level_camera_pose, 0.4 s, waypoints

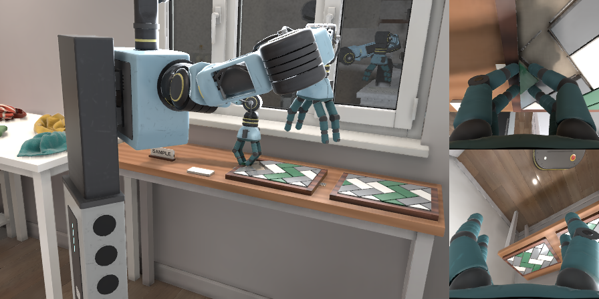R 220 231 969, 0 100 0, -53 0 85, 112, tips 19 -66 131, 19 66 131, -19 66 131, -19 -66 131. L 95 469 1444, -7 99 -14, 89 0 -45, 11, tips 19 13 131, 19 -14 131, -19 -14 131, -19 14 131. Base. Camera 506, 1 28 96, 100 -3 0
R555558492500600500447500585112t500500500i500500500m500500500r500500500 L524617611493599486589500455011t500500500i500500500m500500500r500500500 B500500500

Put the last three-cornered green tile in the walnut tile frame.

L524617611493599486589500455017t500504500i500498500m500498500r500504500
